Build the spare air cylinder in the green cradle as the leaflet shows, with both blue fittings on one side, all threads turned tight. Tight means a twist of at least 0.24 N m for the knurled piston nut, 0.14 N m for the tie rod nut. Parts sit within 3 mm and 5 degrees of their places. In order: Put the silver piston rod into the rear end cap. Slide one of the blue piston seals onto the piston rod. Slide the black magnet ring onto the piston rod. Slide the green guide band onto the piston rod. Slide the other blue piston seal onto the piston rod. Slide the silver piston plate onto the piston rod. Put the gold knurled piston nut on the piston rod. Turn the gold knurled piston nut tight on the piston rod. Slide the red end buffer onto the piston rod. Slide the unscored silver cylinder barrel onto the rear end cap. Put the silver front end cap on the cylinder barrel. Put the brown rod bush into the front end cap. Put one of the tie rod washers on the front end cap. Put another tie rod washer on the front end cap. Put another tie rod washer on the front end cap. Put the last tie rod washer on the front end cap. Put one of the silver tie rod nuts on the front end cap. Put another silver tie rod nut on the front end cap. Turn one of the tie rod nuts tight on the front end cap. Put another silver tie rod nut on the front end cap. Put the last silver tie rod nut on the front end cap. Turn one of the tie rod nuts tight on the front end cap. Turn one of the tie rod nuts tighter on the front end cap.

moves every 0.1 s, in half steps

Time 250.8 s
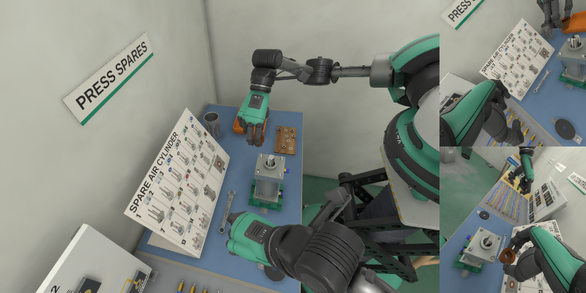C549 R516618360499600500457500410028t515524624i524568625m506565625r490543556l478542551e581609429 L505618283499600500576500435031t516485608i516421608m506457574r490460566l479461559e585586211

R548478431
R531502455
R514520479
R504518496
hold
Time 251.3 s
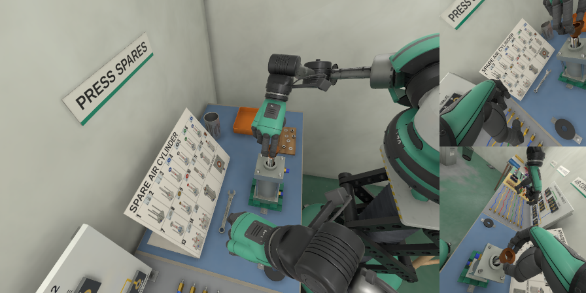C549 R524617348499600500457500410028t515524624i524568625m506565625r490543556l478542551e579611427 L505618283499600500576500435031t516485608i516421608m506457574r490460566l479461559e585586211

hold
hold
R498506501
R498514501
R501520502
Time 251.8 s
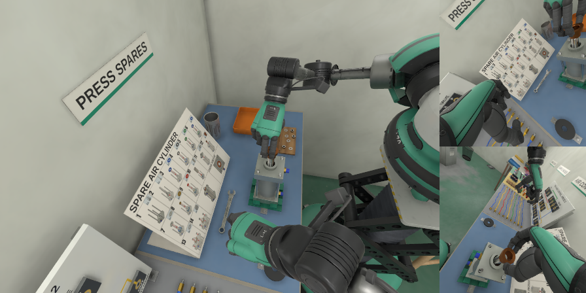C549 R524619348499600500457499410028t515524624i524568625m506565625r490543556l478542551e580611427 L505618283499600500576500435031t516485608i516421608m506457574r490460566l479461559e585586211

R501522502
R500526500
R500530500
R501530502
R501528502
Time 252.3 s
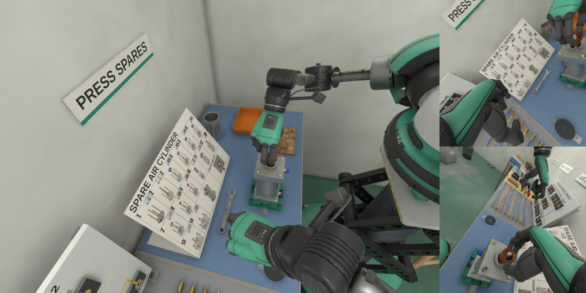C549 R524627348499600500457500410028t515524624i524568625m506565625r490543556l478542551e582615428 L505618283499600500576500435031t516485608i516421608m506457574r490460566l479461559e585586211

R500528500
R500526500e507506505
R501516502
hold
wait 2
Rt501509498i499495499m500496499
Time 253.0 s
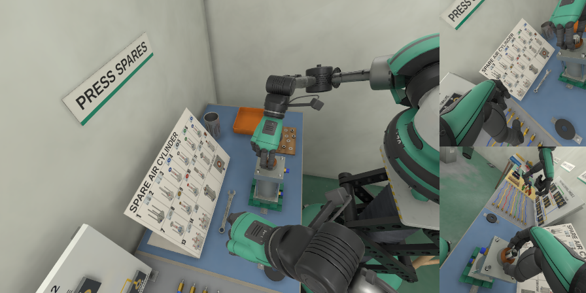C549 R524632348499600500457500410028t515524624i524568625m506565625r490543556l478542551e584617429 L505618283499600500576500435031t516485608i516421608m506457574r490460566l479461559e585585211

Rt499500500i500499500m500499500
Rt500499500i500501500m500501500
Rt500499500i500502500m500501500
Rt500498500i500502500m500502500
Rt500497500i500502500m500503500
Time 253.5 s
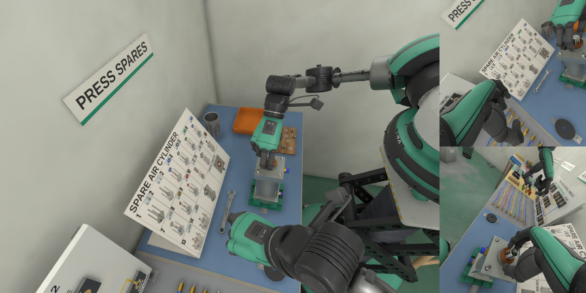C549 R524632348499600500457500410032t516522624i524571625m506567626r490543556l478542551e584617429 L505618283499600500576500435031t516485608i516421608m506457574r490460566l479461559e585585211

Rt500493500i500507500m500511499r500499504l500499503
Rt500495500i500506500
Rm500506500r500498507l501498506
Rl500499503
R500492500r500501503l501498503
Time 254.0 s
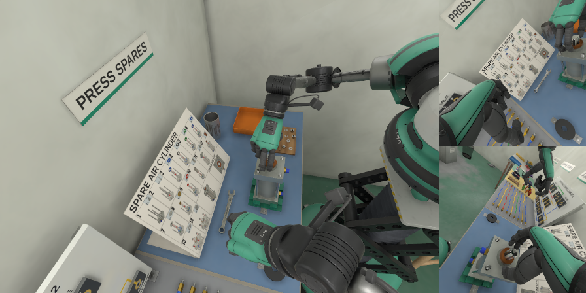C549 R524632348499600500457500410047t515516624i524577626m506577625r490541563l478540556e584617429 L505618283499600500576500435031t516485608i516421608m506457574r490460566l479461559e585585211

R500480500r500500502l501499503
R500468500r500500502
R500462500
R500462500r500499501l500500501
R500466500
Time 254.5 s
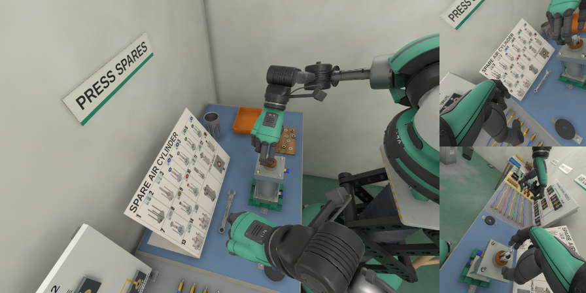C549 R524624348499600500457499410047t515516624i524577626m506577626r490541565l479539559e581613428 L505618283499600500576500435031t516485608i516421608m506457574r490460566l479461559e585585211

R501476502
hold
R500496500
hold
Rt500501500
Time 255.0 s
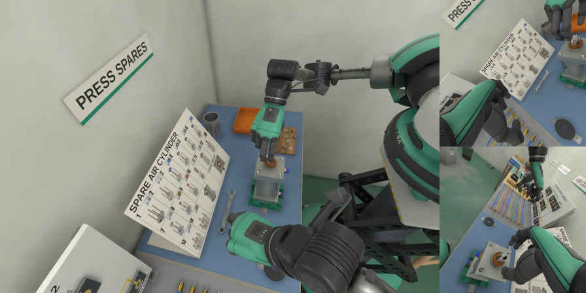C549 R524620348499600500457500410047t515516624i524577626m506577626r490540566l479539559e581612427 L505618283499600500576500435031t516485608i516421608m506457574r490460566l479461559e585585211

R502494499 L500494500
R502482499e501490493 L502482499e500486500
R502466499e504476487 L502464499e502470499
R502452499501500502500e508464485 L502452499e500460500
R503446501e506460486 L503446501e496462502
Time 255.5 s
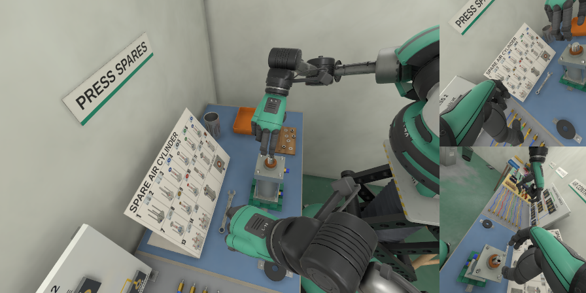C549 R524612348498600500457499410046t515516624i524577626m506577626r490540566l479539559e581607425 L506609283499600500576500435031t516485608i516421608m506457574r490460566l479461559e585580211

R503450501e504460487 L503450501e496464502
R498460501e506462490 L500460500e498466501
R496464502e507464492 L498464501e498468501
R498464501e506466490 L498464501e498468501
R502464499e506466490 L500464500e498468501
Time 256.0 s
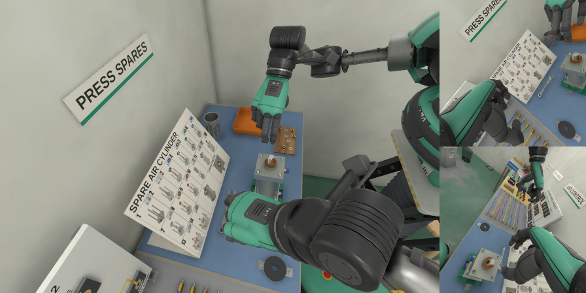C549 R524600348499600500457500410046t515516624i524577626m506577626r490540566l479539559e583597422 L506598283499600500576500435031t516485608i516421608m506457574r490460566l479461559e584571211

R502468499e506468490 L500466500e498468501
R500478500499500498500e509474491 L500478500e500468500
R498492501e505490493
hold
hold
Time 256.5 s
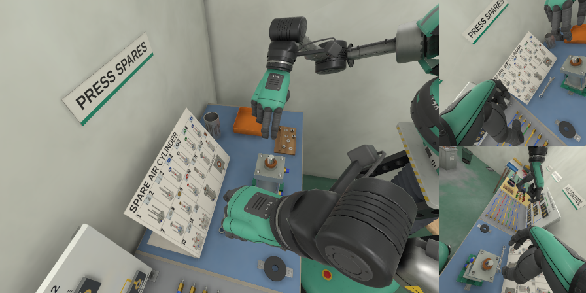C549 R524597348500600500457500410046t515516624i524577626m506577626r490540566l479539559e584592420 L506595283500600500576500435031t516485608i516421608m506457574r490460566l479461559e585565212

hold
hold
hold
B499500500
B497501500
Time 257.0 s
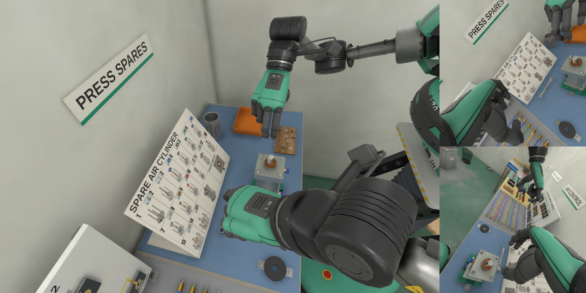C549 R524597348500600500457500410046t515516624i524577626m506577626r490540566l479539559e584592420 L506594283499600500576500435031t516485608i516421608m506457574r490460566l479461559e585565212

B495501500
R502498499 L502498499 B494501500
B493502500
B492502500
B492502500
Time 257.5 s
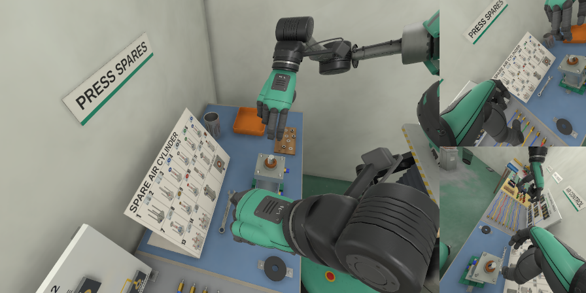C549 R528596346500600500457500410046t515516624i524577626m506577626r490540566l479539559e587592419 L509594281499600500576500435031t516485608i516421608m506457574r490460566l479461559e588565210

B491502500
B490503500
B490503500
B491502500
B491502500
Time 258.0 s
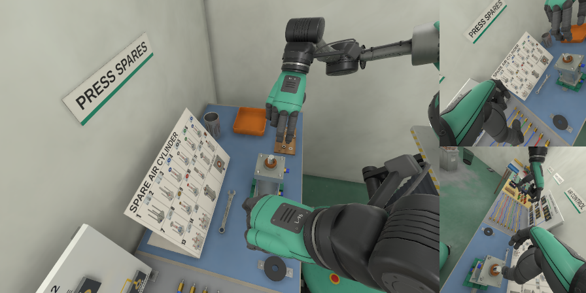C549 R532596343499600500457500410046t515516624i524577626m506577626r490540566l479539559e592592416 L514594278499600500576500435031t516485608i516421608m506457574r490460566l479461559e592565207

B492502500
B493502500
B494501500
B496501500
B498501500
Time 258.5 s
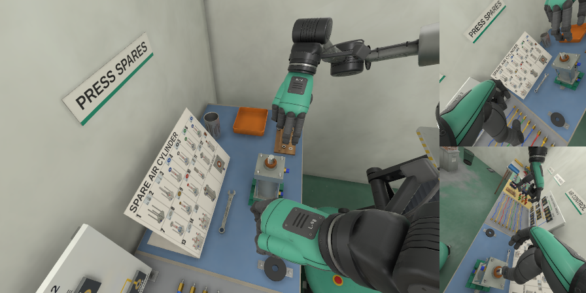C549 R535596342499600500457500410046t515516624i524577626m506577626r490540566l479539559e595592414 L517594276499600500576500435031t516485608i516421608m506457574r490460566l479461559e595565205

hold
hold
hold
hold
hold
hold
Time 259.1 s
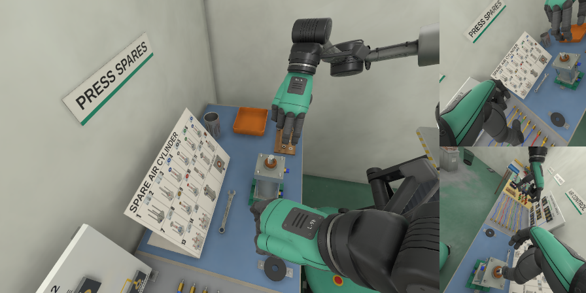C549 R535596342500600500457500410046t515516624i524577626m506577626r490540566l479539559e595592414 L517594276499600500576500435031t516485608i516421608m506457574r490460566l479461559e595565205

hold
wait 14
Rt500497501i499504501m500496498
Rt499488501i496514501m499480487
Rt500479500i495522500m499472471
Rt500477498i494522498m500473458
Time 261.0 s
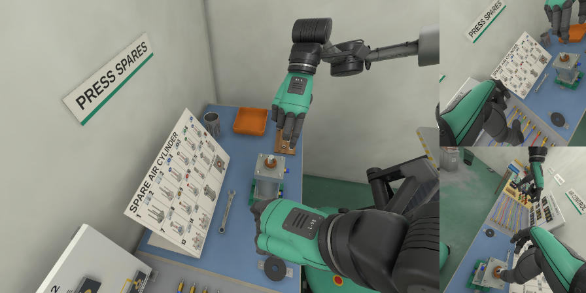C549 R535596342500600500457500410055t515505626i521592627m505557611r490540566l479539559e595592414 L517594276499600500576500435031t516485608i516421608m506457574r490460566l479461559e596565205

Rt500483498i494514497m501487465
Rm501496480
Ri498502499m501500492
hold
R501500502t500507501i500498501m500500499
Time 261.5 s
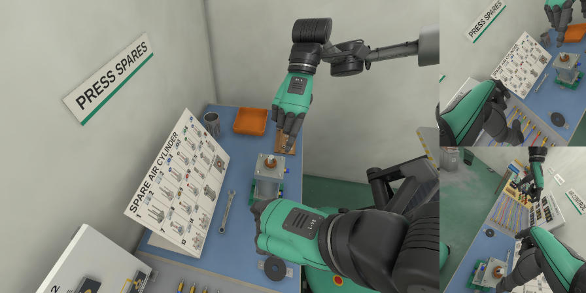C549 R535596342500600500457500410072t515488623i515605624m506544574r490540566l479539559e595592414 L517594276499600500576500435031t516485608i516421608m506457574r490460566l479461559e596565205

R505502511t500513502i500492502
R511510521500502500500t500514500i500489502
R516536541t500512494i500488500
R524562557500504500500t500511489
R529578566500504500500t501511484
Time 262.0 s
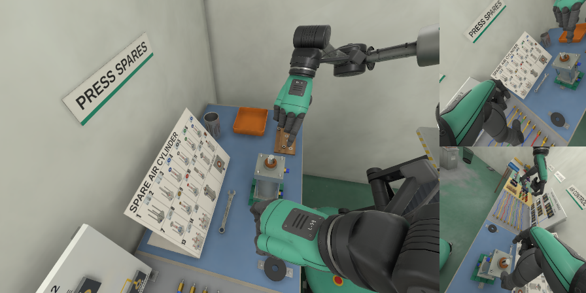C549 R539604350499600500455500411043t515508619i515589626m506544574r490540566l479539559e603597421 L516594276499600500576500435031t516485608i516421608m506457574r490460566l479461559e596565205

R529580566500504500500t501510488i500495490
R528582564500504500500t501512493i501489483
R527582563502504499500t501510497i501490484
R527584563502504499500t500505499i501491492
R527584563500504500500t500504499i501490498
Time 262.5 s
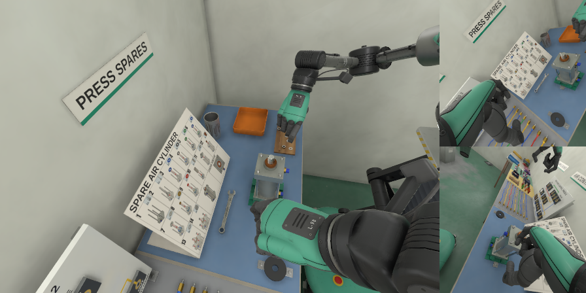C549 R546627368499600500452500413021t517524607i516576608m506544574r490540566l479539559e624605432 L517594276499600500576500435031t516485608i516421608m506457574r490460566l479461559e596565205

R526584561500504500500t500498499i500500499
R526584561499504498500t500502499i500498498m500500498r500500499l500501499
R526586561499504498500t500499500i500496500m500499500r500500501l500501500
R524586562502506499500t500502501i500496501m500500501
R524584562t500499501i500500501m500500501r500500501l500500501
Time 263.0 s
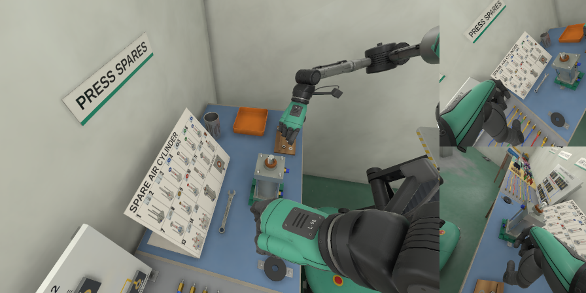C549 R554651385500600500448500415017t517525606i517569608m506543574r490540566l478540559e641606438 L517594276499600500576500435031t516485608i516421608m506457574r490460566l479461559e596565205

R525584559500504500500t501504499i501497499m500500499r500500499l500500499
R525584559500504500500t501500500i500498500m500501500r500500499l500499500
R523580555500504500500t500501499i500497499m500501500
R516564541t500504499i501495498m500500498r500501498l501500499
R509546522t500500501i500501500m500499500r500500501l501500500
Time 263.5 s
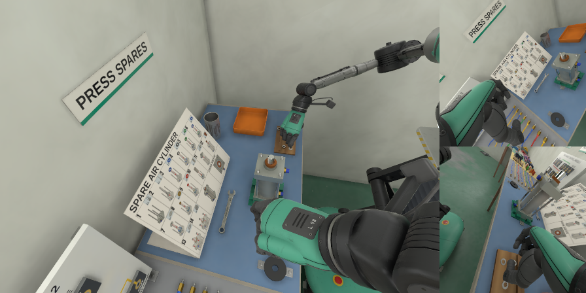C549 R560672400500600500445500416013t517527606i518566607m506544573r490540565l478539559e651607439 L517594277499600500576500435031t516485608i516421608m506457574r490460566l479461559e596565205

R504524507t500499501i500502501r500500501
Rm500500502l500500501
hold
R500498500500502500500
hold
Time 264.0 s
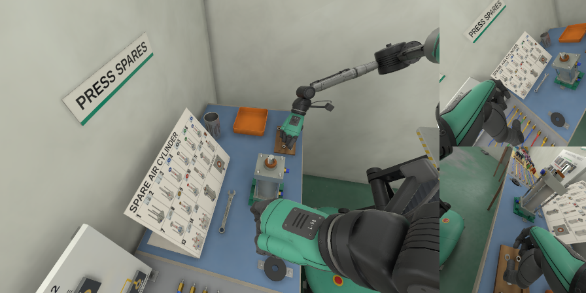C549 R560676401500600500445500417014t517526607i518568608m506544574r490540566l479539560e651608438 L517594276499600500576500435031t516485608i516421608m506457574r490460566l479461559e596565205

hold
R496516500
R494532501501500502500
R494534501
R496528502
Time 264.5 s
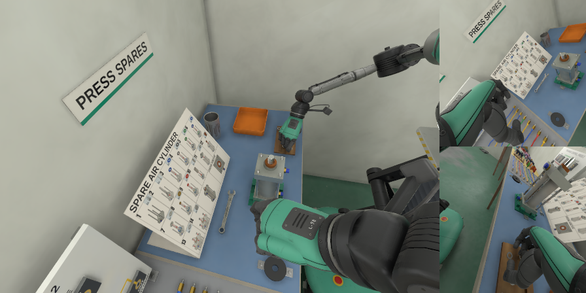C549 R559680401500600500444500417015t517526607i518568608m506544574r490540566l479539560e650610436 L517594276499600500576500435031t516485608i516421608m506457574r490460566l479461559e596565205

R500516500
hold
hold
hold
R500502500
R498506501
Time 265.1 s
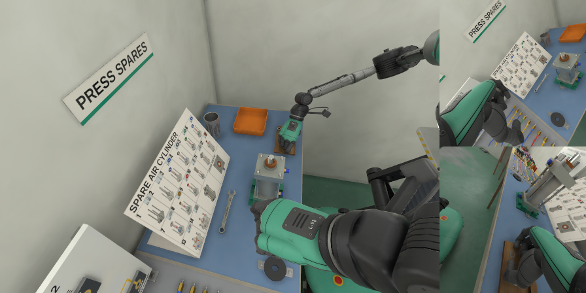C549 R559683401499600500444500417015t517526607i518568608m506544574r490540566l479539560e650611436 L517594276499600500576500435031t516485608i516421608m506457574r490460566l479461559e596565205

hold
hold
hold
Rt500505500i500496500
hold
Ri500496500
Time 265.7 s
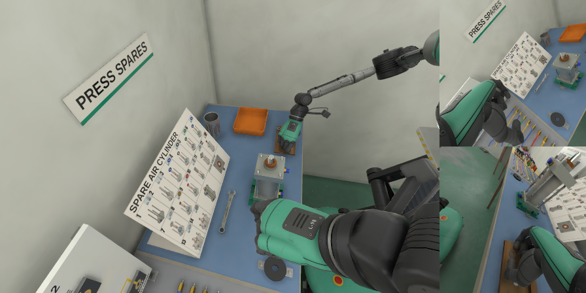C549 R559683401499600500444500417009t517530606i518564607m506544574r490540566l479539560e649611435 L517594276499600500576500435031t516485608i516421608m506457574r490460566l479461559e596565205

Ri500496500
Ri500496500
Rt500502500i500496500
Rt500503500i500496500
Rt500503500i500496500
